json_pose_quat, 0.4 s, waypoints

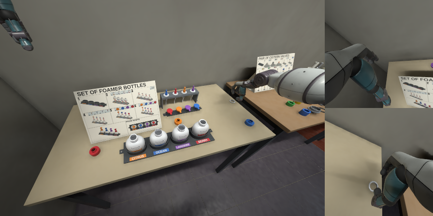R 734 -748 55, -1 1 -100, 96 -28 -1, 31, tips 24 23 135, 24 94 136, 8 54 93. L 700 300 501, -2 0 -100, -85 -52 1, 119, tips 21 14 152, 30 -130 154, 6 -130 154. Base. Head -14 44. Camera 215 -21 581, 70 -18 -69, -25 -97 0
{"right": {"position": [0.734, -0.748, 0.055], "rotation": [0.005, -0.800, -0.599, 0.001], "gripper": 0.031, "thumb": [0.024, 0.023, 0.135], "index": [0.024, 0.094, 0.136], "middle": [0.008, 0.054, 0.093]}, "left": {"position": [0.700, 0.300, 0.501], "rotation": [0.003, 0.872, -0.490, -0.007], "gripper": 0.119, "thumb": [0.021, 0.014, 0.152], "index": [0.030, -0.130, 0.154], "middle": [0.006, -0.130, 0.154]}, "base": [0.000, 0.000, 0.000], "head": [-0.251, 0.761]}

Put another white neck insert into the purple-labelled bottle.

{"right": {"position": [0.736, -0.751, 0.045], "rotation": [-0.001, -0.804, -0.594, 0.002], "thumb": [0.024, 0.022, 0.135], "index": [0.024, 0.093, 0.136]}, "left": {"position": [0.700, 0.300, 0.502], "rotation": [0.004, 0.872, -0.490, -0.007]}}
